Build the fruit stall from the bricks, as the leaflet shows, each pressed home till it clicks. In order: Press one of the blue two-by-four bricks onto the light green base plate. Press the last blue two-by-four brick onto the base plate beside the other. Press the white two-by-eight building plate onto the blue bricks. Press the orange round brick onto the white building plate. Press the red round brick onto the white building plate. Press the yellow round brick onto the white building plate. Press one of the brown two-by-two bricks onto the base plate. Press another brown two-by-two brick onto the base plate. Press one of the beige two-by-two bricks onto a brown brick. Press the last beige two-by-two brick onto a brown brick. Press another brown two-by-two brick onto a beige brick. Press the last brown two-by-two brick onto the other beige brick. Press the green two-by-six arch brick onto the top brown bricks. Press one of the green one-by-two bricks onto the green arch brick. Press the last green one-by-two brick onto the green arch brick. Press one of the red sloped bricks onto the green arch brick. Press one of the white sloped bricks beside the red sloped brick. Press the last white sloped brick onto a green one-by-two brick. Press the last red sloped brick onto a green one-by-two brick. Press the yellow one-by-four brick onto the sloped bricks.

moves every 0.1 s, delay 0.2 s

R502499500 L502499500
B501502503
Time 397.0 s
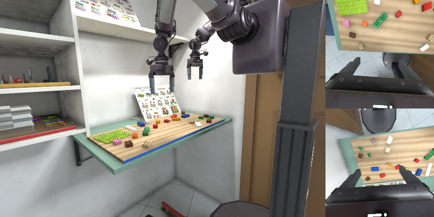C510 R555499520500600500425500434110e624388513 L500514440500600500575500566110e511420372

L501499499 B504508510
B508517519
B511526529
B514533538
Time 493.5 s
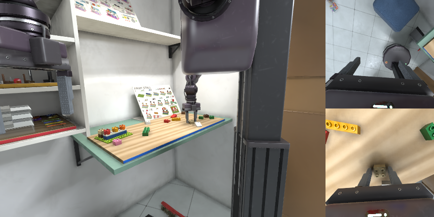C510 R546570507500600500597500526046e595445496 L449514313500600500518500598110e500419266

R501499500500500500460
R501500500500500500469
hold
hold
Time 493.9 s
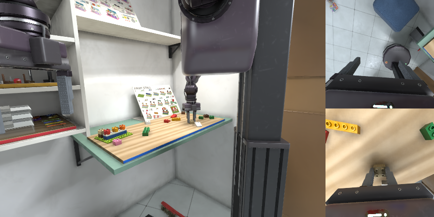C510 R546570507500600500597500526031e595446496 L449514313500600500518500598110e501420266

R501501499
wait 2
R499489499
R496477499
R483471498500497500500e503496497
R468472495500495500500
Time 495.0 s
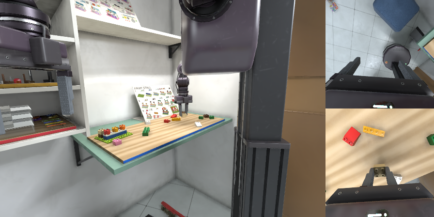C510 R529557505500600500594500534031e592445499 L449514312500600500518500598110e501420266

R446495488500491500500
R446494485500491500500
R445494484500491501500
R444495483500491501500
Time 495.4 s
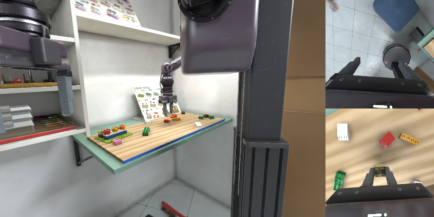C510 R501555500500600500588500548031e565451513 L449514313500600500518500598110e501420266

R445495481500491500500
R447494480500491500500
R448494479501491500500e440500495
R448495477501491501500
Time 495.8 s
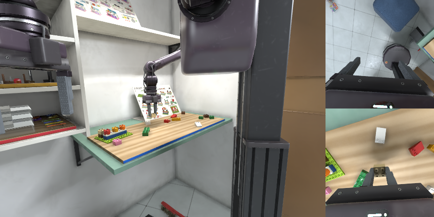C510 R476553492500600500580500560031e539453516 L449514313500600500518500598110e501420266

R448494476500491501500
R448494474500491500500
R449495473500491500500
R452498473500492500500
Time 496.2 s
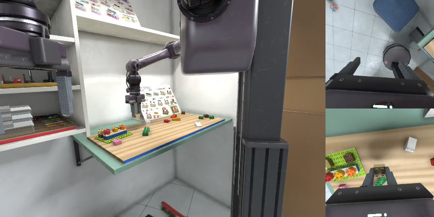C510 R452551482500600500571500570031e514453510 L449514313500600500518500598110e501420266

R459509476500493501500
R469521481500494501500
R484525490
R496522497e489508489
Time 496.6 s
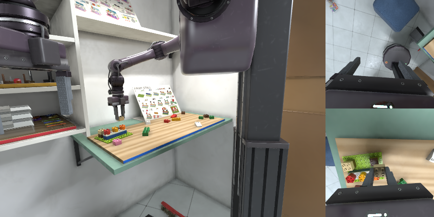C510 R433555471501600500563499578031e495457498 L449514312500600500518500598110e501420265

R502513501
R502503501
hold
hold
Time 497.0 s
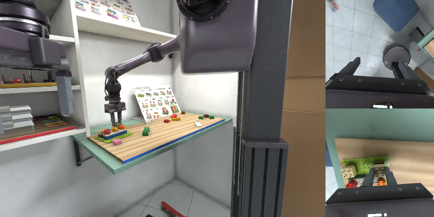C510 R432561470500600500562500578031e493458496 L449514313500600500518500598110e501420265

R501501500499499500500
R501504501
R502505501
R502504501
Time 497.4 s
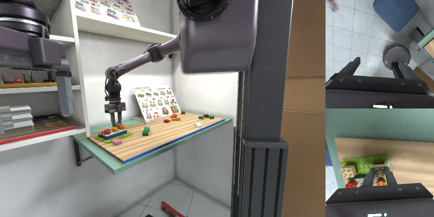C510 R432562470500600499562500579031e493459496 L449514312500600500518500598110e501420265

R501506500
R501509501
R501509501
hold
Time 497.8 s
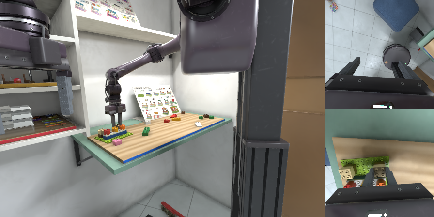C510 R432564470500600499562500579031e493460495 L449514312500600500518500598110e501420265

hold
R502503501
R502500501500500500510
hold
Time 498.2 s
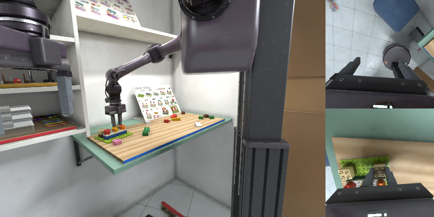C510 R432564470500600499562500579031e493460495 L449514312500600500518500598110e501420266

hold
hold
hold
R501499500
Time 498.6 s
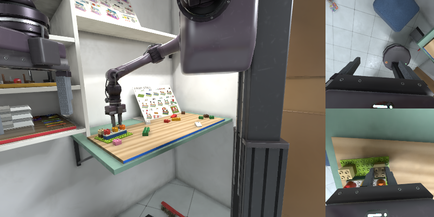C510 R432564470500600499562500579033e493460496 L449514312500600500518500598110e501420266

R501497500
R501487500
R503477502500500500505
R512476512500498500500
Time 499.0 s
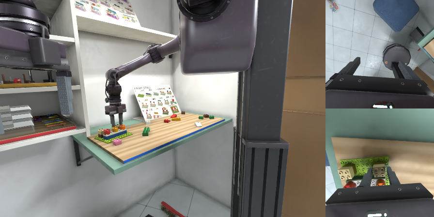C510 R432563471500600499562500579041e493460496 L449514313500600500518500598110e501420265

R524480524500497500500
R534489535500496500500
R540498542500495500500
R543502545500494500500
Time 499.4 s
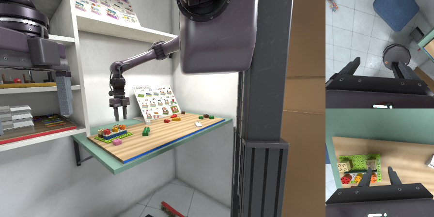C510 R439554478500600500559500581046e500455502 L449514312500600500518500598110e501420265

R542502544500494500500
R542502543500495500500
R542502544500495499500
R542501544500494499500
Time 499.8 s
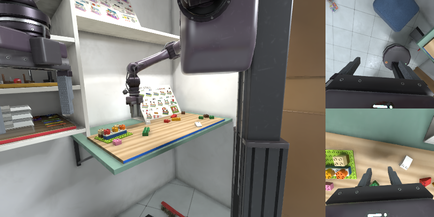C510 R458555497500600500552500586046e520453513 L449514313500600500518500598110e501420265

R542501543500494500500
R543502543500495500500
R543502543501495500500
R542502543501495500500
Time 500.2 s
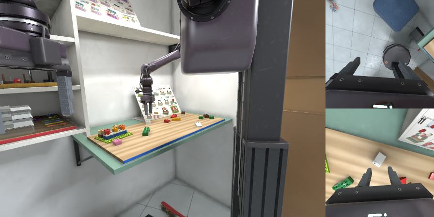C510 R479556519500600499543500590046e544452516 L449514313500600500518500598110e501420266

R542501543500494500500
R542501544500494500500
R542501543500495500500e519501496
R542501543501495500500e515503496
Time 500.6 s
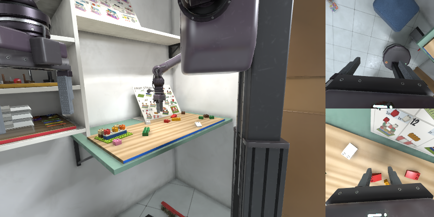C510 R498557539500600500535500594046e558452515 L449514313500600500518500598110e501420266

R542501543501494500500e511502497
R542501543500494500500
R542502543500494500500
R542502543501494500500
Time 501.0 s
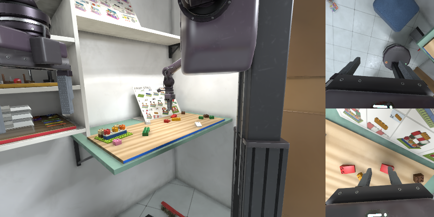C510 R514557556500600500528500596046e563452514 L449514313500600500518500598110e501420266

R541501542501495500500
R539503540501495500500
R535505536501495500500
R525509526
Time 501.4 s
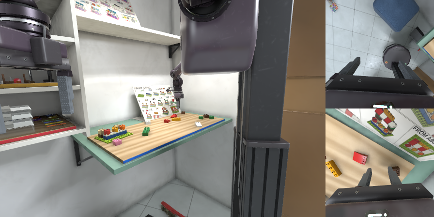C510 R532559575500600500520500598046e560452515 L449514313500600500518500598110e501420266

R514512514501499500500
R507508504501499500500
R503502500
R501499499500500500500
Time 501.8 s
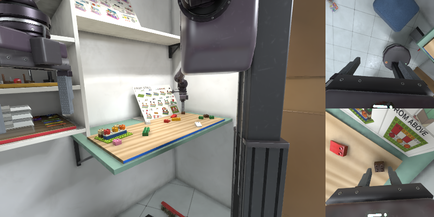C510 R542563585500600500516500599046e550456516 L449514313500600500518500598110e501420266

hold
hold
hold
hold
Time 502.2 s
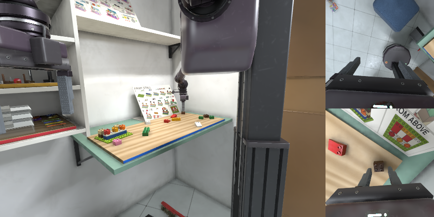C510 R542564585500600500516500599046e550456516 L449514313500600500518500598110e501420266

R501498497
hold
hold
hold
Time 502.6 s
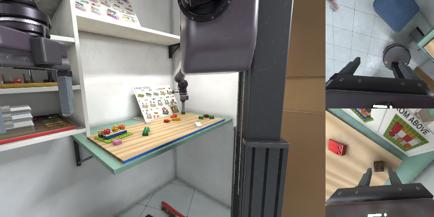C510 R542563585500600500516500599046e550456516 L449514313500600500518500598110e501420266

hold
R500507498500501500500
R499515498500502500500
R499516498
R500512498
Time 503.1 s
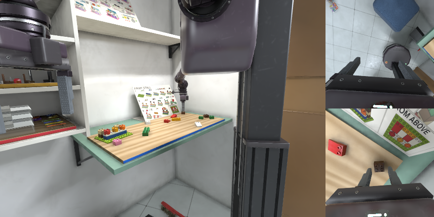C510 R542565585500600500516500599046e550457516 L449514313500600500518500598110e501420266

R501506499
hold
hold
R501498499500500501460
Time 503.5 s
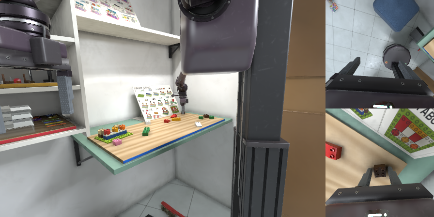C510 R542571584501600500517500598046e547460516 L449514313500600500518500598110e501420266

R501498499500500500460
R501499499500500500460
hold
hold
